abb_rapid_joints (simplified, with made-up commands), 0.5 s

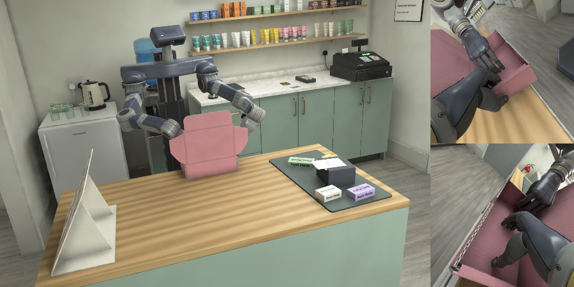R joints 9 78 -77 41 106 -69 -64, 607 16 876, 2 2 -100, 3 100 2, 86, tips 9 -6 123, 21 95 125, 3 95 124, -12 96 122, -28 97 106. L joints 18 80 -65 24 101 -90 -90, 632 165 893, 0 0 -100, 7 100 0, 3, tips 17 -39 123, 24 -57 125, 4 -57 123, -12 -58 120, -27 -58 109. Torso joints 529. Base. Camera 2095 -266 1555, -91 22 -35, 26 96 -8
T_ROB_R: MoveAbsJ [8.8,77.8,-77.5,41.1,106.0,-68.8,-64.2], v10, fine, tool0;
T_ROB_R: g_MoveTo 85.5;
T_ROB_R: Set_thumb [9.3,-5.6,123.2];
T_ROB_R: Set_index [21.2,94.7,125.5];
T_ROB_R: Set_middle [2.9,95.0,124.4];
T_ROB_R: Set_ring [-12.5,96.4,121.7];
T_ROB_R: Set_little [-27.9,96.9,106.2];
T_ROB_L: MoveAbsJ [17.6,80.1,-65.5,24.2,100.7,-90.2,-89.5], v10, fine, tool0;
T_ROB_L: g_MoveTo 3.3;
T_ROB_L: Set_thumb [16.7,-38.8,123.0];
T_ROB_L: Set_index [24.0,-57.0,124.6];
T_ROB_L: Set_middle [4.4,-57.3,123.4];
T_ROB_L: Set_ring [-12.2,-57.5,119.7];
T_ROB_L: Set_little [-27.3,-58.0,109.0];
Set_torso [528.8];
Set_base [0.0,0.0,0.0];

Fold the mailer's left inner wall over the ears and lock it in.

T_ROB_R: MoveAbsJ [8.0,77.1,-77.8,39.4,106.0,-69.1,-64.9], v20, fine, tool0;
T_ROB_R: g_MoveTo 81.8;
T_ROB_R: Set_thumb [14.7,-1.4,124.4];
T_ROB_R: Set_index [20.5,94.4,125.4];
T_ROB_R: Set_middle [4.5,95.1,125.3];
T_ROB_R: Set_ring [-12.5,97.2,121.9];
T_ROB_R: Set_little [-27.9,97.2,106.3];
T_ROB_L: MoveAbsJ [16.4,79.7,-68.2,21.8,103.2,-89.0,-91.4], v30, fine, tool0;
T_ROB_L: g_MoveTo 0.0;
T_ROB_L: Set_thumb [20.8,-74.0,102.9];
T_ROB_L: Set_index [20.0,-38.6,116.4];
T_ROB_L: Set_middle [4.2,-52.3,121.3];
T_ROB_L: Set_ring [-12.1,-56.7,119.4];
T_ROB_L: Set_little [-27.3,-57.9,109.0];
Set_torso [527.4];
